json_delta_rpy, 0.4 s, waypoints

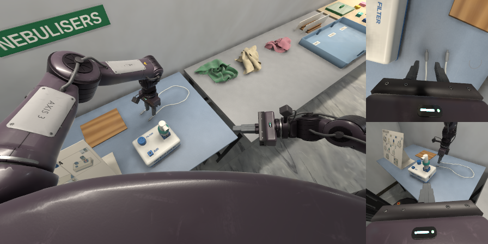R 346 -206 1055, 21 87 -45, 97 -23 0, 0. L 557 169 868, -15 13 -98, 66 75 0, 40. Base. Camera 121 -4 1527, 48 -1 -88, -2 -100 0

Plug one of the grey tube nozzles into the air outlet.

{"right": {"position": {"x": -0.1, "y": -0.2, "z": 0.0}, "rotation": {"roll": -0.1, "pitch": 0.0, "yaw": 0.0}}, "left": {"position": {"x": -7.9, "y": 6.9, "z": -54.0}, "rotation": {"roll": -0.4, "pitch": 0.5, "yaw": 1.4}}, "base": {"forward": 0.0, "left": 0.1, "turn_left": 0.0}}
